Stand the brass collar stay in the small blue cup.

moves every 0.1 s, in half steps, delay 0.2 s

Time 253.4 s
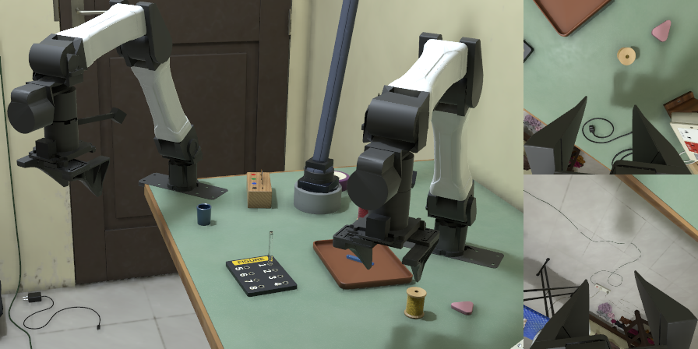C521 R427642585502600502588500453075 L558644516501600503588500453075

hold
R510500499500498500500
R524498497498496500495
R544498499496494500500
R564496498494492503495
R585496504492488503500
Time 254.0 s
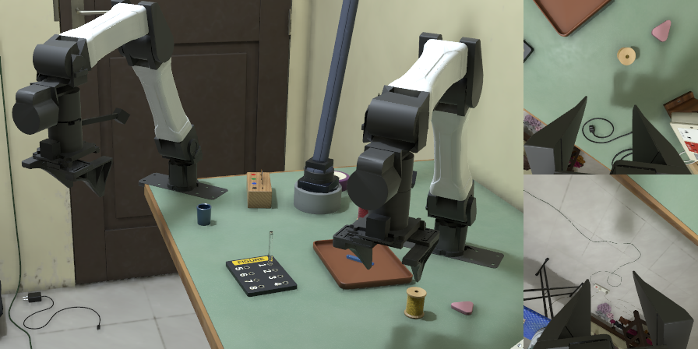C521 R430642585502600502589499455070 L558644516501600503588500453075

R600494510490486501495
R609492521490484501500
R608492529490484503495
R606492542490484503500
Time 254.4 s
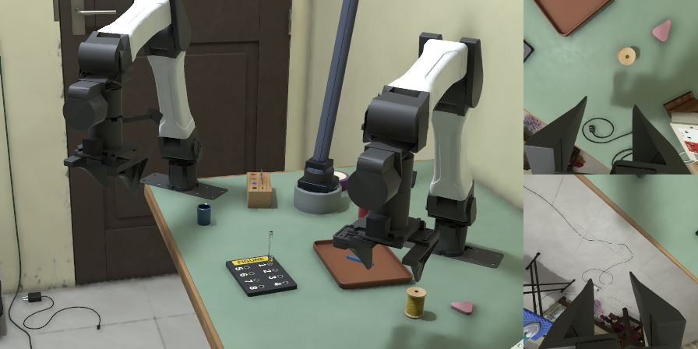C521 R447642586501600496593498463060 L558644516501600503588500453075

R601492552492484503495
R596490563492484503500
R589492568490486503495
R585494574490486503500
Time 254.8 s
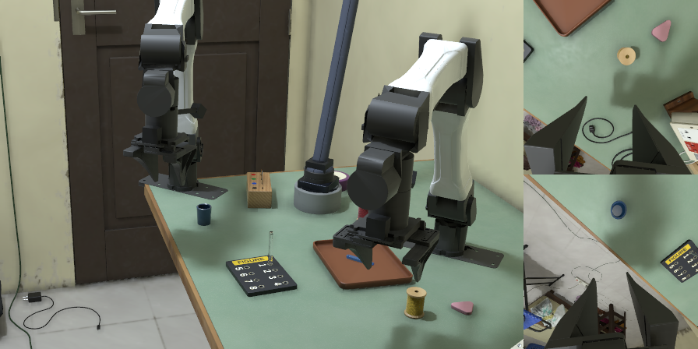C521 R468640594500600490597498474050 L558644516501600503588500453075

R580494581490484503495
R574494584490484503500
R569496584492484503495
R561498589493486505500
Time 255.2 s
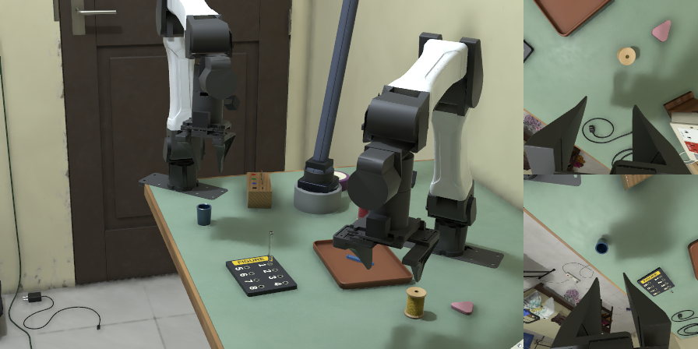C521 R486638609500599483599497485040 L558644516501600503588500453075

R558500598493484505497
R552502599490484503500
R550504597490484503500
R541510592493488505500
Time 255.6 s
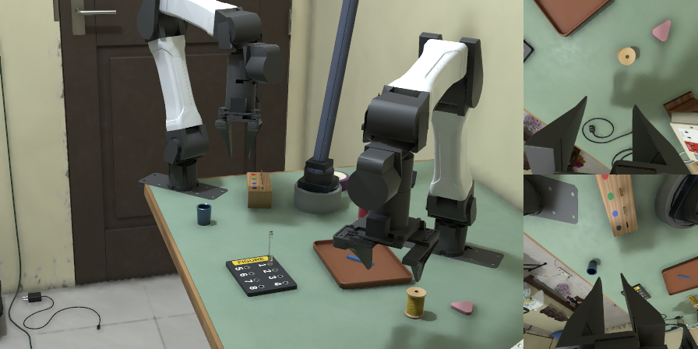C521 R499638627501597477600498497032 L558644516501600503588500453075

R535516589
R522524570498496502500
R512532547
R503530524
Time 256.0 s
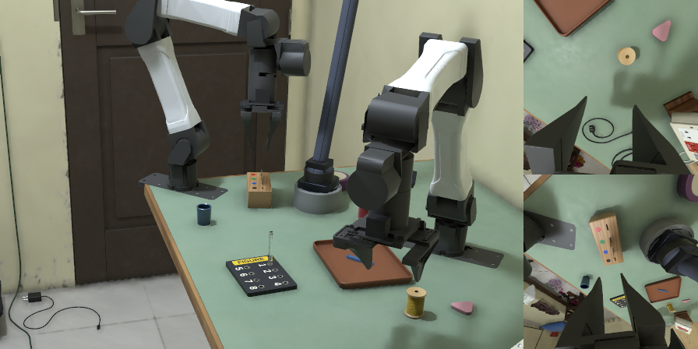C521 R508640644502596473600499504032 L558644516501600503588500453075

R501522510
R500512502
hold
hold
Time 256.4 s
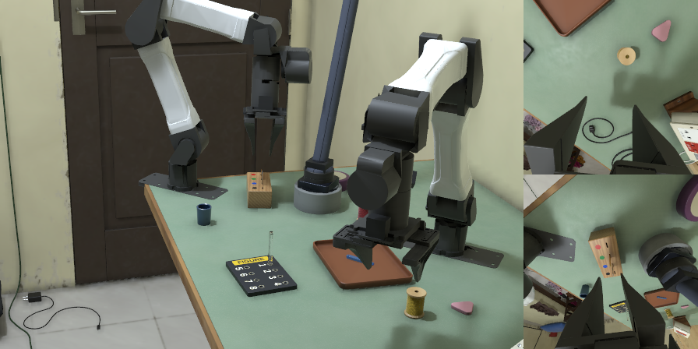C521 R509645649502596473600499505032 L558644516501600503588500453075

R500504500500500502496
R500512502502498500500
R500520504504496498496
R500526502505496495500
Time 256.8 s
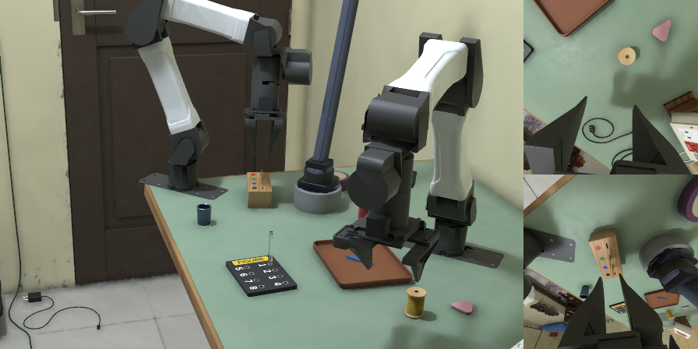C521 R509645649501596473600500504028 L558644516501600503588500453075

R500526500503498496496
R498526500
R498526500502500500495
R500522498
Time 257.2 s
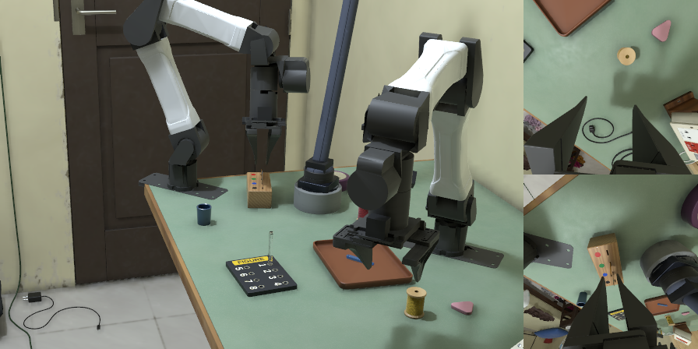C521 R509650649504597475600497507020 L558644516501600503588500453075

R502516500
hold
R500506500500500500500
hold
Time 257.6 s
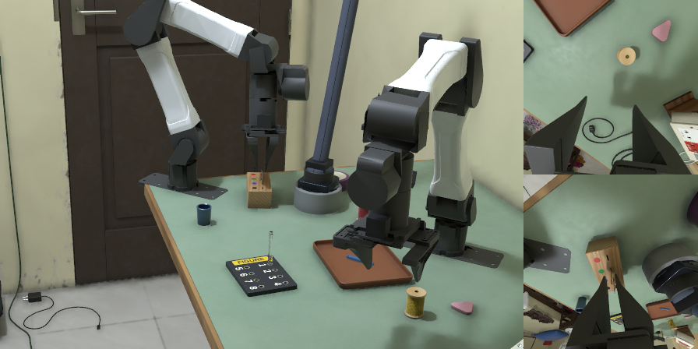C521 R509653649505597476600497507015 L558644516501600503588500453075

R498502500500500500495
hold
R498502500500500500495
R498502500500500500497
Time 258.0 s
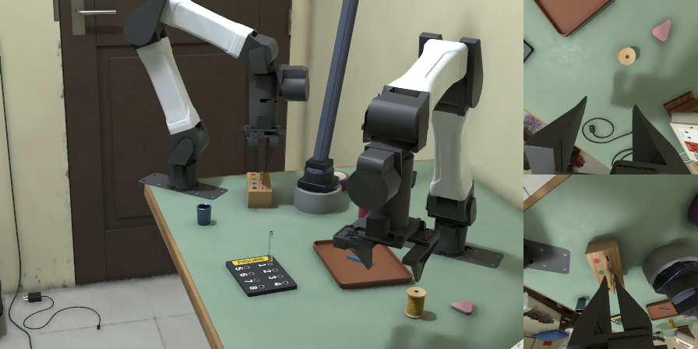C521 R509654649505597476600497507010 L558644516501600503588500453075

R500500500500500500497
R500500500
hold
hold
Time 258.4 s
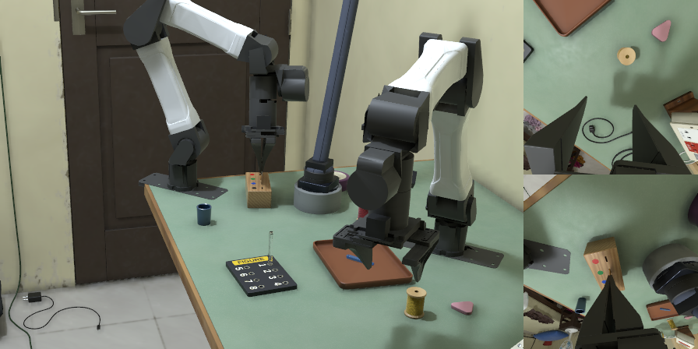C521 R509654649505597476600497506000 L558644516501600503588500453075

R500494500
R500488500
R500478500
R500470500
R500462502
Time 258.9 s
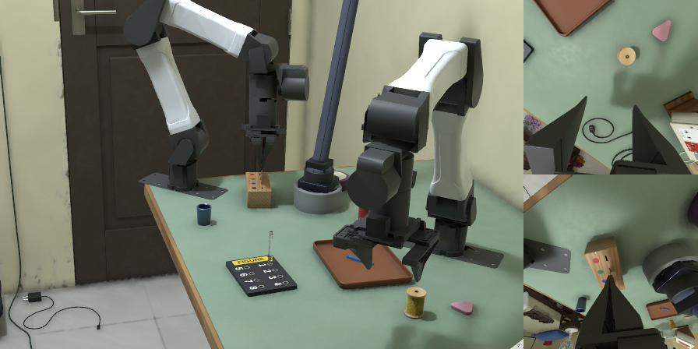C521 R509653649505597476600497507000 L558644516501600503588500453075

R500456500500500500500
R500448496
R497444490
R486446469
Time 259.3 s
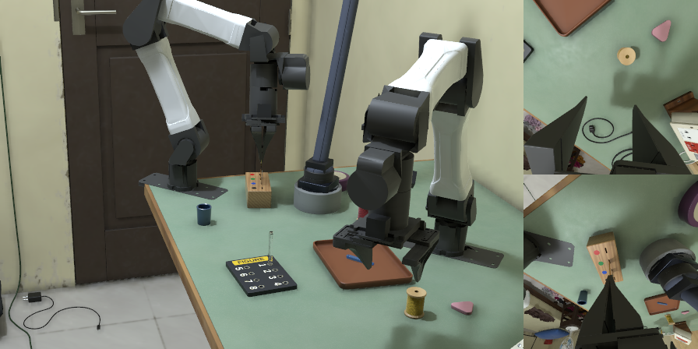C521 R509646649504597476600497506000 L558644516501600503588500453075

R473454445
R461468424
R451478413
R443488410
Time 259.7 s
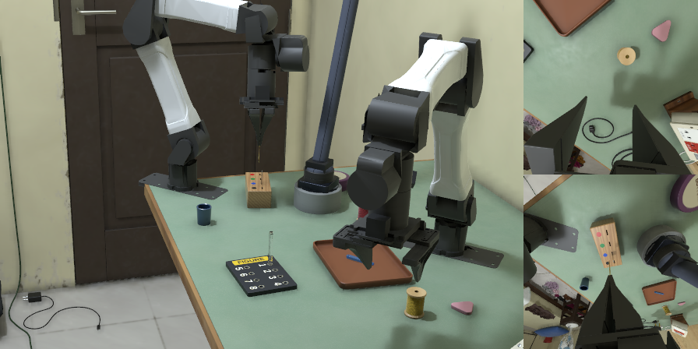C521 R506636643504597476600497507000 L558644516501600503588500453075

R439496415
R432502421
R429506428
R432514438498500498500
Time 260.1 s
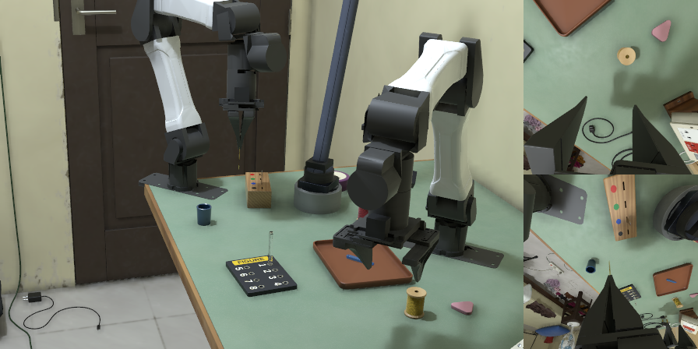C521 R496634626504597476600497507000 L558644516501600503588500453075

R446522450
R462530468
R478536484
R489530495
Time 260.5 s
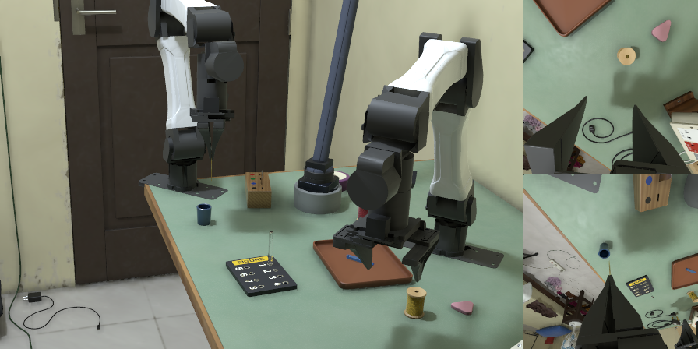C521 R483637613505597475600497507000 L558644516501600503588500453075

R496520498
hold
R500506500
hold
